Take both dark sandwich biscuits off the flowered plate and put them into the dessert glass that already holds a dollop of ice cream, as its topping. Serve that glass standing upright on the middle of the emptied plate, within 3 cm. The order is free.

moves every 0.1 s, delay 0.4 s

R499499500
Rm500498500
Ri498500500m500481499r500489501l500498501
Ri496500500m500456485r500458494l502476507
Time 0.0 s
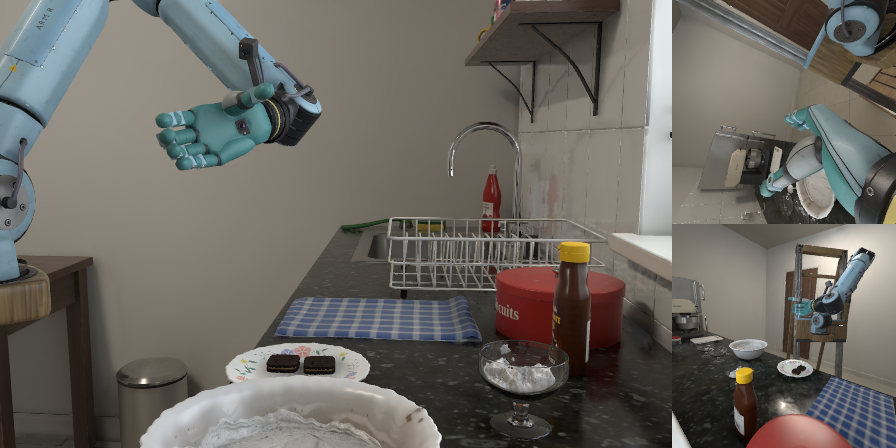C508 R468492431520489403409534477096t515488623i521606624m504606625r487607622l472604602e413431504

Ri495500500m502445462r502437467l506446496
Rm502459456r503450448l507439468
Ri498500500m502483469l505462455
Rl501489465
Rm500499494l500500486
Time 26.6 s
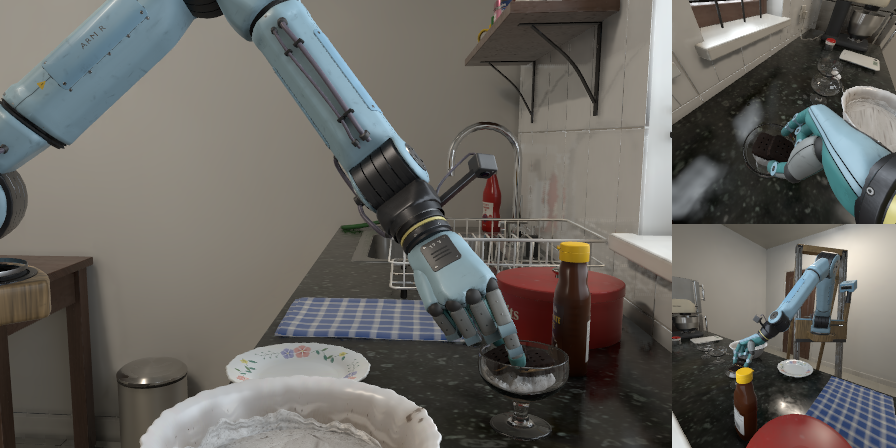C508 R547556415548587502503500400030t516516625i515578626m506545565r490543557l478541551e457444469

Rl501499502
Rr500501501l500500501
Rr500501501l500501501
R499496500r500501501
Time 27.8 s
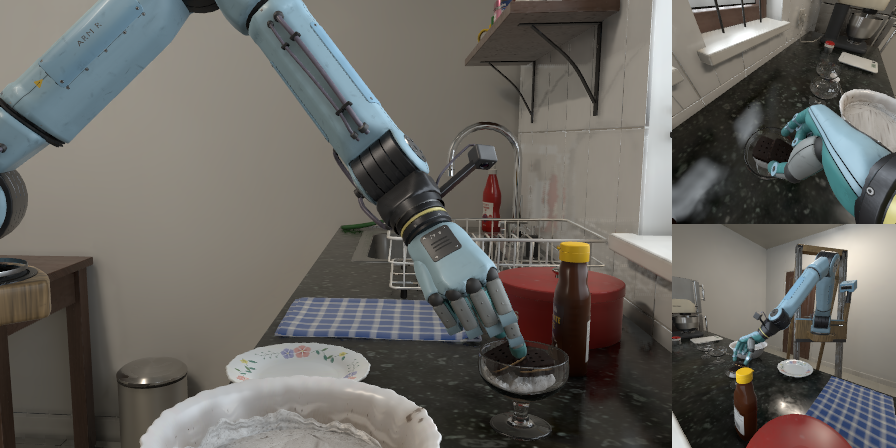C508 R547551415549587501503499400029t515516625i515577626m506543574r490540566l479539559e454442469

hold
hold
hold
Ri500501500
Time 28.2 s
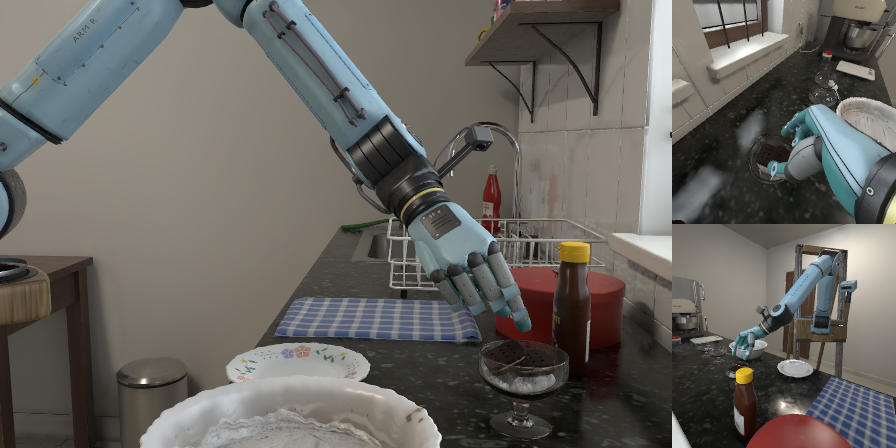C508 R548546415552586497504495400029t515516625i515577626m506543574r490540566l479539559e452441471

Rt500494500i500509499m500501505r500500501
Rt499477499i501525495m499512524r499499512l501499507
Rt499461492i504542487m497546540r497523541l499505528
Rt500457482i505540484m498577529r495565545l494539545
Rt499471485i503524488m499574508r498589522l489578523
Rt499486490i503512492l492575498
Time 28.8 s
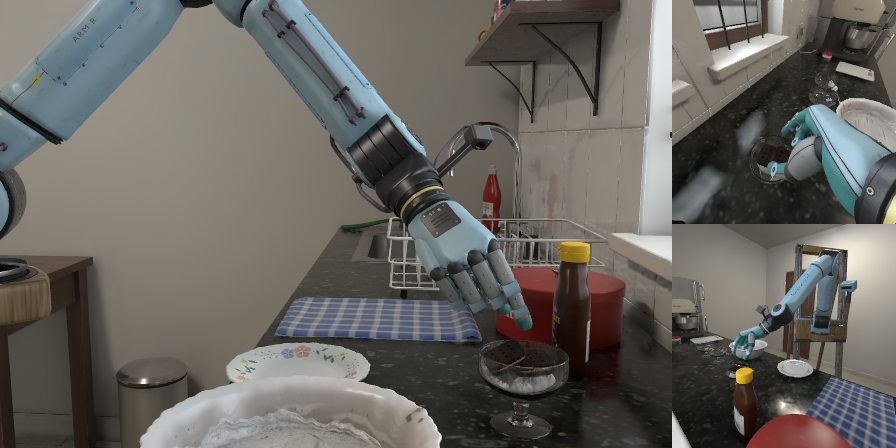C508 R548546415552585497504495400043t515508625i515588625m506545582r490539569l479539561e452441471

Rt501493494l499547478
Rt501497496i501503498r501508494l502512490
R499499500t501503502i500499501m500498502r500498502l503498502
R501504500t500508506i500495505m500493505r500493506l503492508
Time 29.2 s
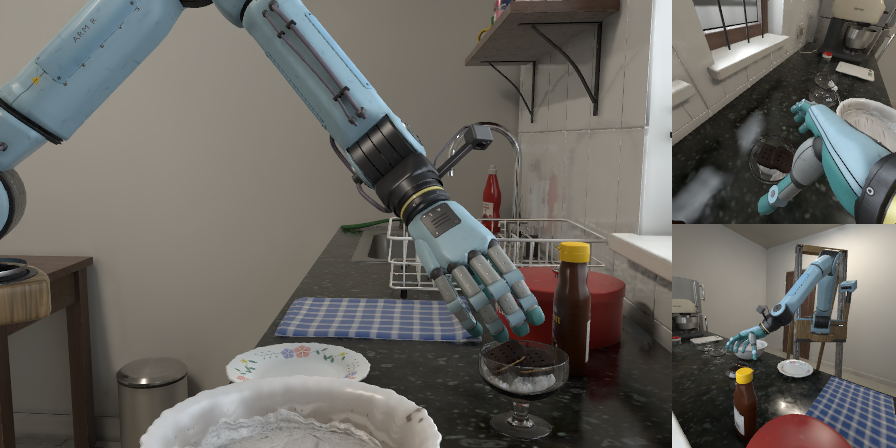C508 R548546415552585497504495400096t514467610i520627609m504627610r487622610l469609599e452441471

R502511500t500511509i500491508m500490508r500490509l501496504e509510508
R505521500t500511507i500489508m500489508r500489508l500496504
R507528500t500507505i500494505m500495504r500495504
R507531500i500494504m500495503r500496503l500498502
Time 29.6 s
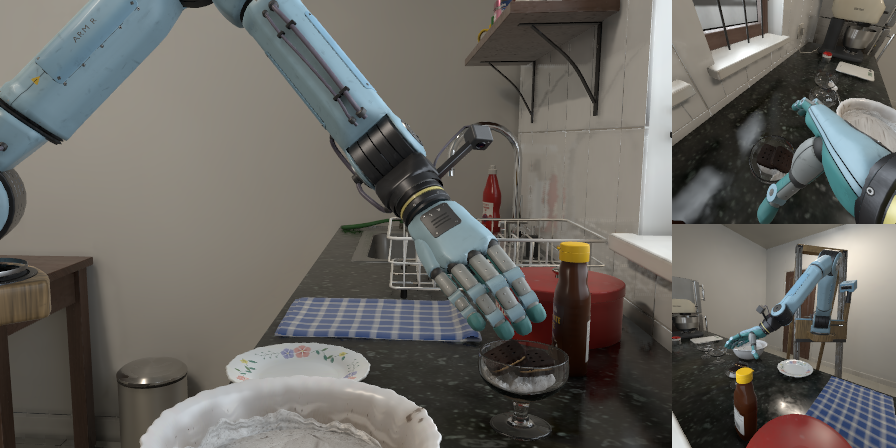C508 R548546415552585497504495400096t515468610i521628609m504627611r487627608l471617592e453441471

R506529500t500499501i500498501m500499501r500498501
R504524500t500504501i500492503m500495502
R504518501t500496497i500498501m500498501
R502511501t500499499m500499501
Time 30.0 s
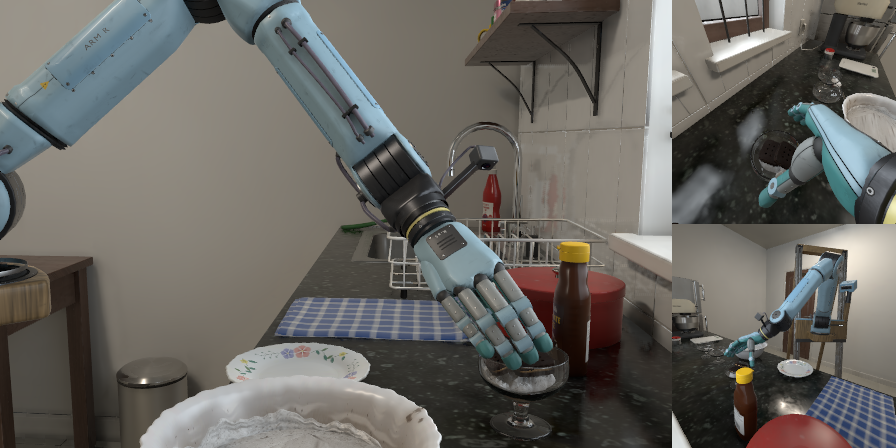C508 R551555415552585497504495400096t515479618i521618617m504618618r487617616l471613596e459448475

Rt500503501
Rt500517506i500494502m500496501
Rt500501500i500499501m500498501r500499501l500498501
Rt500499501i500498502m500496503r500496503l500495503
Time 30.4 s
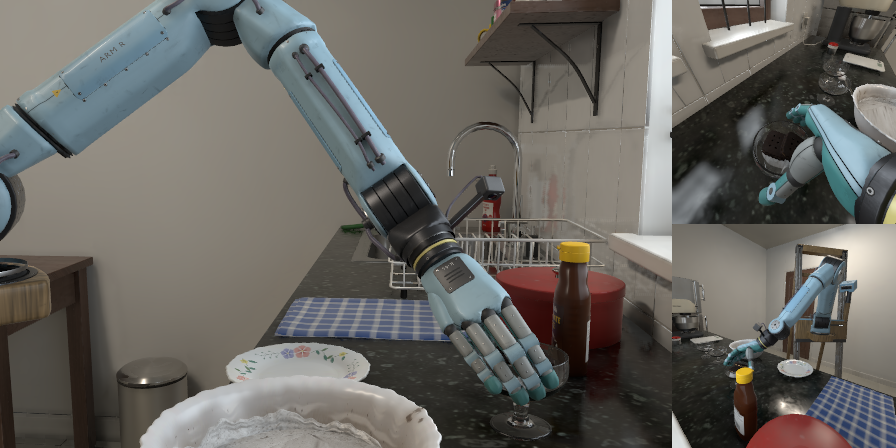C508 R552562415552585497504495400096t515477617i521614619m504615620r487615616l472613596e463453477

Rt500496500l500496503
Ri500496503m500496503r500495503l500495504
Rt500505502i500495503m500495502r500494503l500495504
Rt500506503i500493503m500495502r500494502
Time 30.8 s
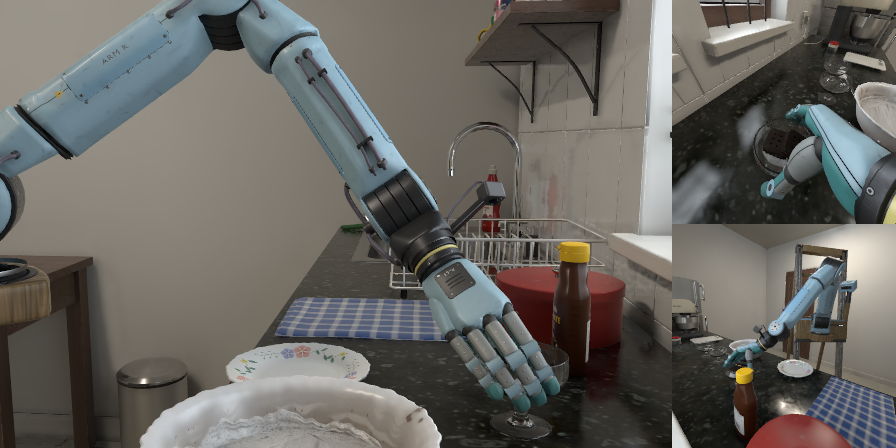C508 R552563415552585497504495400096t515483620i521612620m504612622r488614618l472610598e463454477

Ri500497501m500495501r500494501l501496503
Rm500496500r500495500
Rt501500500m500495500r500495500
Rm500495500r500495500
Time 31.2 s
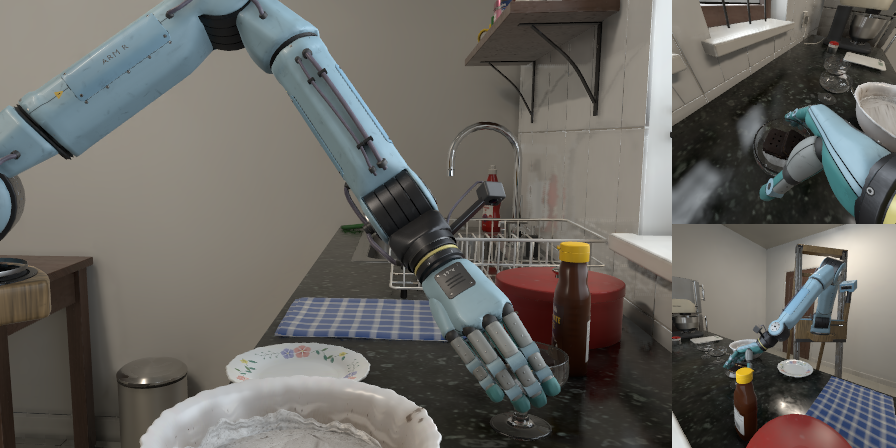C508 R552562415552585497504495400096t515486622i521608623m504607625r488607621l472604602e463454477

Ri500499500m500494500r500494500l500501500
Rm500495500r500494500
Ri500501500m500495500r500494500
Rt499503501i500501500m500499500r500501500l500497502
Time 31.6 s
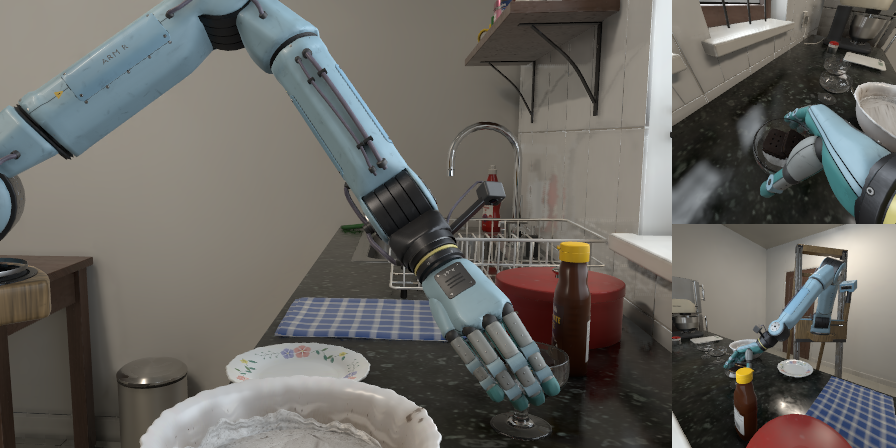C508 R552563415552585497504495400096t515486622i521607623m504601625r488600621l472602604e463454477

Rt500517504i500493502m500496500l500496502
Rt500532505i499485503m500492500
Rt501538503i499482503m500488500
Rt501532502m500486500
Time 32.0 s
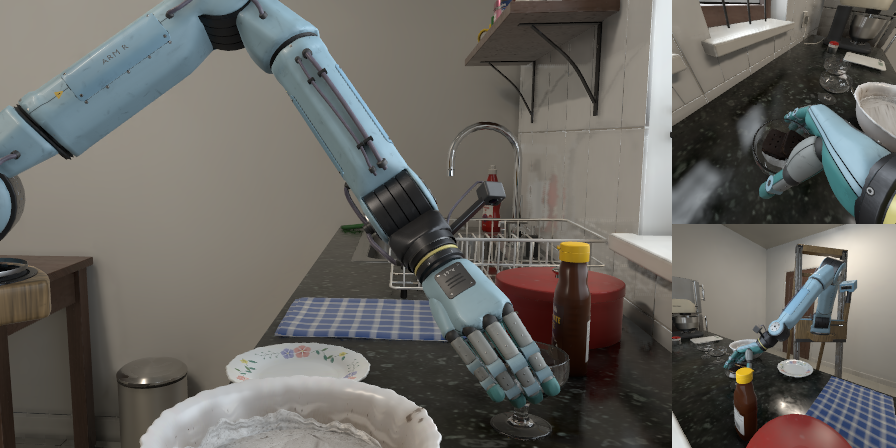C508 R552563415552585497504495400096t515486622i521608623m504596625r488594621l472601604e463454477

Rt500534501i500478505m500478498r500497500l500498501
Ri500477505m501477498r500494500l500495502
Rm501478498
hold
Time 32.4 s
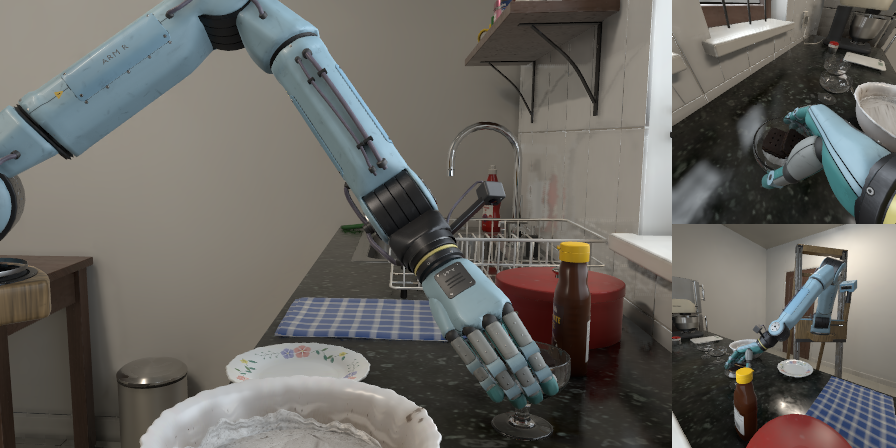C508 R552562415552585497504494400087t516498625i521603624m504598625r488597621l472598606e463454477

hold
R499493500
R498486501
R493475503501501500500
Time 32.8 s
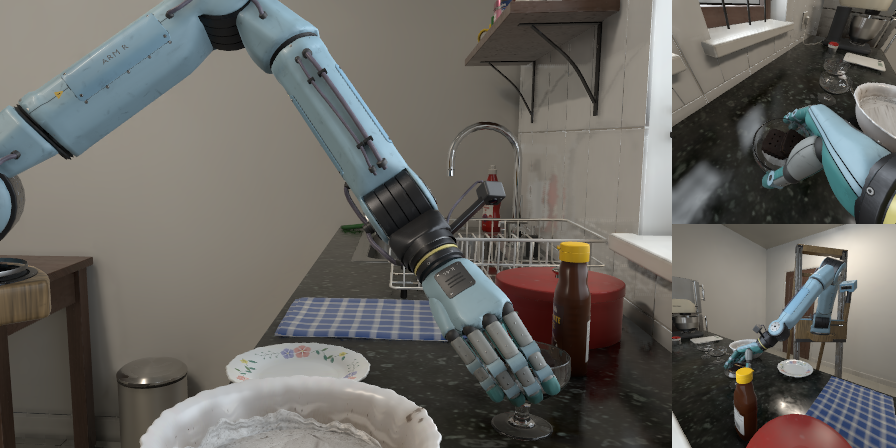C508 R552562415552585497503494400088t515497625i522604624m504597625r488591621l472593608e463454478

R485468507501502500500
R473468514
R462474520500503500500e467471510
R454483525500503500500
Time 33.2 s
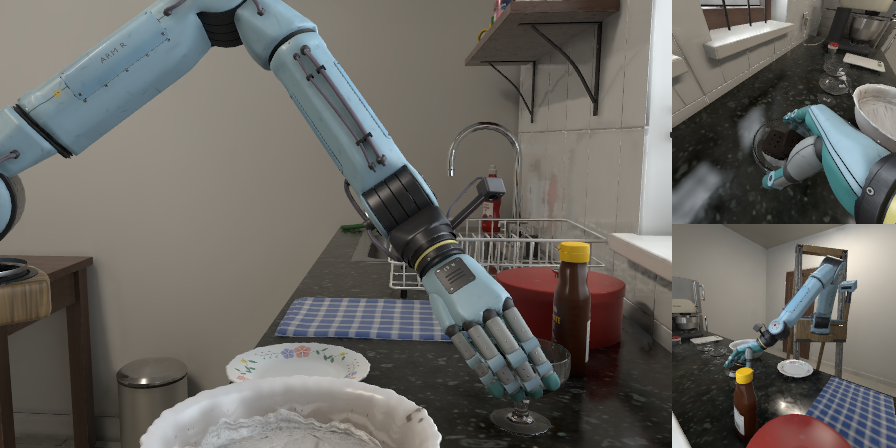C508 R552559416552585497503494400088t515497625i522604625m504596626r488591621l472593608e461451476

R450490528500503500500t502533501i498476504
R447495528500503500500
R447497528500503500500
R446498528500503500500
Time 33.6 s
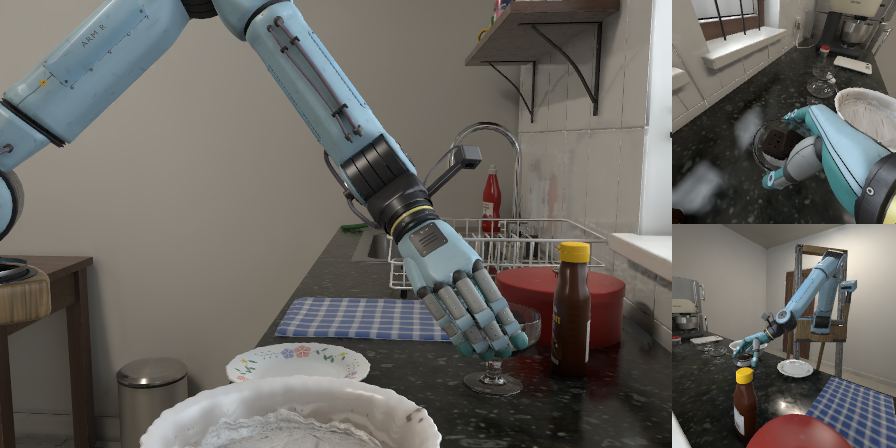C508 R542551422552585496500495400088t515497625i522604625m504596626r488591621l472593608e451441478

R447499529500503500500
R446499529500503500500
R447499529500503500500
R447499528500503501500
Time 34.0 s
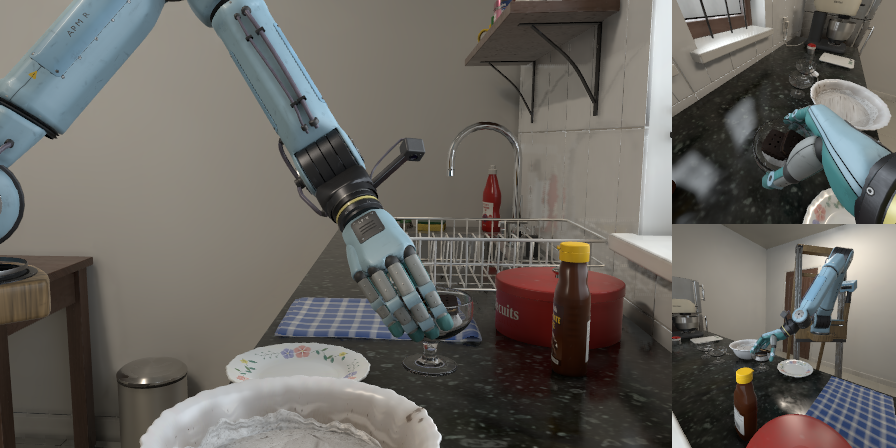C508 R525550431552585494497495400088t516497625i521603625m504596626r488591621l472593608e440435483

R448501528500503501500
R450504526500503501500e474492508
R454506524500503500500
R464508519
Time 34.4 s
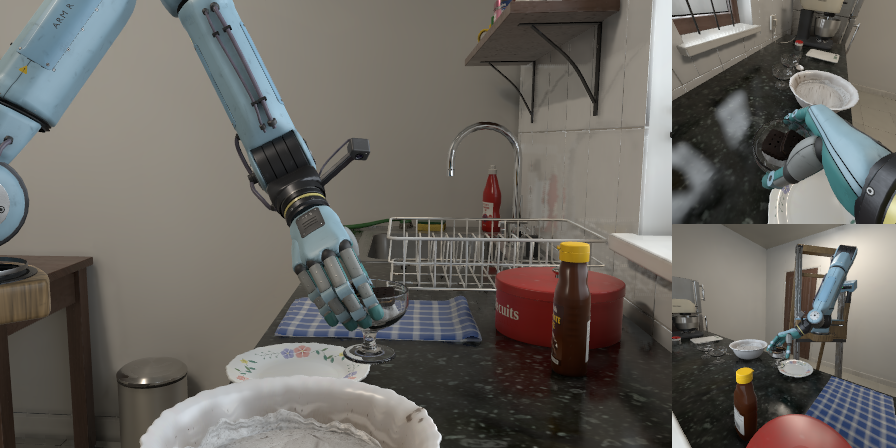C508 R508550441552585492494495400088t516497625i521603625m503596626r488591621l472593608e430429485

R474507513500502500500
R485505507
hold
hold
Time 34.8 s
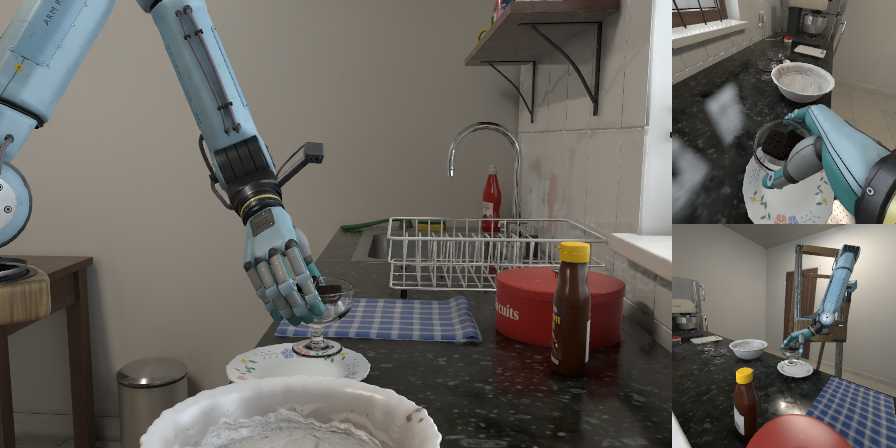C508 R493552449552585491490495401088t516497625i521603625m503596626r488591621l472593608e422427488

hold
R499499500
Rt500532501m501480498
R499502500
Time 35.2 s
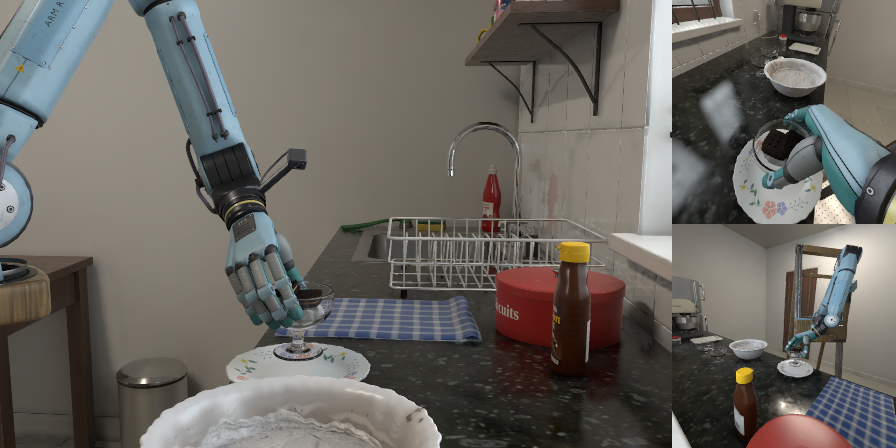C508 R489553451551585490489495401088t516497625i521603625m503596626r488591621l472593608e422427490

R499507500
R499511500
R499514500
R499514500
R499513500
R499510499t500516502i500489503m501490500
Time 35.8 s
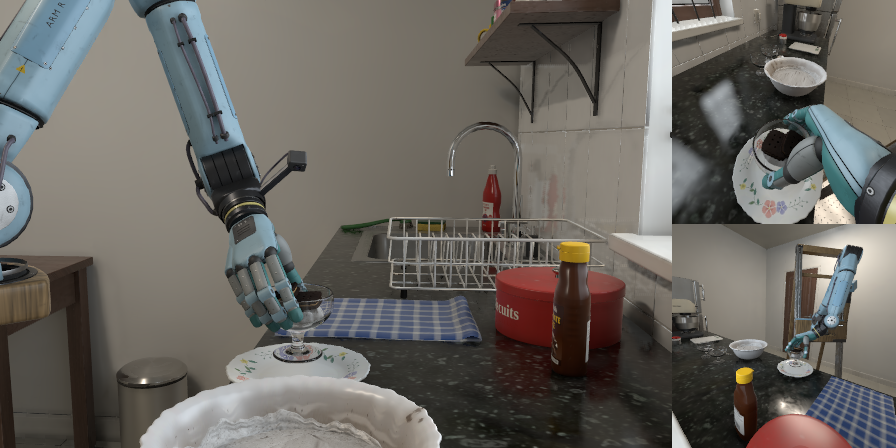C508 R489555451551585490489495401088t515496625i521603625m503595626r488591621l472593608e423429492

Rt501500500i500499500m500499500
Rt500499500i500500501m500501500r500501500l500501500
Ri499500500
Rt500502501m500501500r500502500l500501500
